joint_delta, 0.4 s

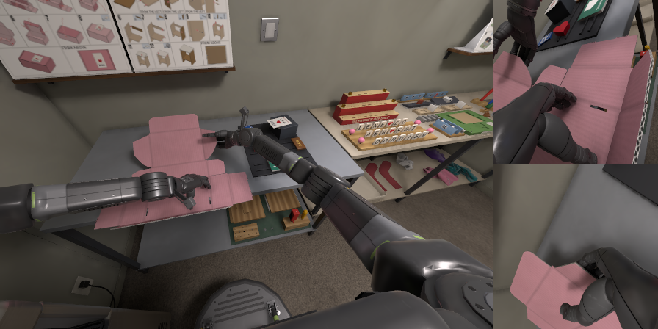R joints 61 13 -56 54 76 -31 95, 704 25 930, 25 97 -6, 71 -22 -67, 51, tips 15 14 124, 21 81 126, 4 79 125, -12 80 121, -28 82 110. L joints 88 40 -114 106 45 -34 50, 475 88 817, 4 -1 -100, -75 67 -4, 89, tips 16 6 124, 21 -99 126, 4 -97 125, -12 -100 122, -28 -100 105. Torso joints 289. Base. Head -12 44. Camera 93 -16 1379, 67 -15 -73, -21 -98 1

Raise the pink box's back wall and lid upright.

R510579479663466448461498t500501500i500496500m499500500r500500500l500500500 L512487484483549506475502t499500500i500500500m501495501r500500500l500500500 B500500500
